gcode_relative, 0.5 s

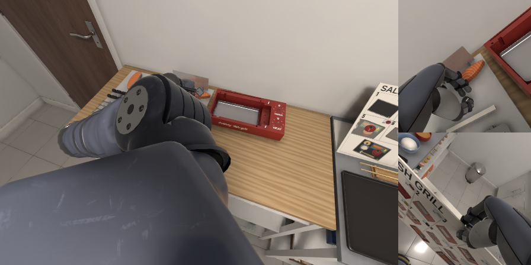R 416 -375 385, -16 14 -98, 73 -65 -21, 0, tips 15 39 125, 21 54 125, 4 50 126, -13 47 121, -27 50 109. L 205 640 99, 6 7 -100, -60 -79 -9, 13, tips 15 -33 124, 23 -62 125, 6 -61 125, -10 -40 66, -21 -39 59. Base. Head 73 56. Camera 71 68 695, 17 53 -83, 95 -30 0

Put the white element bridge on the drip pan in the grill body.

T2 G91 G1 X-47.1 Y18.2 Z-26.2 A1.2 B-0.5 C-0.5 S17.9
